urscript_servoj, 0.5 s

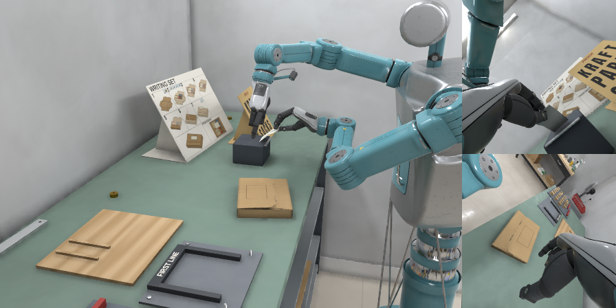R joints 114 10 -95 66 109 -67 -29, 574 10 179, 11 -22 -97, 16 97 -20, 49, tips 15 3 124, 15 91 126, 6 44 74. L joints 63 -10 -87 90 -42 -88 82, 519 -166 128, 84 -12 -53, -53 7 -85, 0, tips 15 -43 124, 21 -54 125, 5 -54 125. Torso joints 256. Base. Camera 430 1319 583, 16 -92 -35, -99 -17 -1
servoj([1.9963, 0.1747, -1.6620, 1.1593, 1.8987, -1.1752, -0.4985]) # right
rq_move(124) # right
set_thumb([0.015, 0.003, 0.124]) # right
set_index([0.015, 0.091, 0.126]) # right
set_middle([0.006, 0.044, 0.074]) # right
servoj([1.0924, -0.1832, -1.5238, 1.5741, -0.7244, -1.5435, 1.4244]) # left
rq_move(255) # left
set_thumb([0.015, -0.043, 0.124]) # left
set_index([0.021, -0.054, 0.125]) # left
set_middle([0.005, -0.054, 0.125]) # left
set_torso([0.256])
set_base([0.000, 0.000, 0.0000])

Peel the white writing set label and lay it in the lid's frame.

servoj([1.9762, 0.0606, -1.6339, 0.8633, 1.9373, -1.2525, -0.6744]) # right
rq_move(125) # right
servoj([1.1668, 0.0457, -1.3525, 2.0207, -0.3134, -1.5504, 1.1875]) # left
set_thumb([0.016, -0.051, 0.121]) # left
set_index([0.020, -0.049, 0.123]) # left
set_middle([0.004, -0.050, 0.124]) # left
set_base([0.000, 0.000, 0.0001])
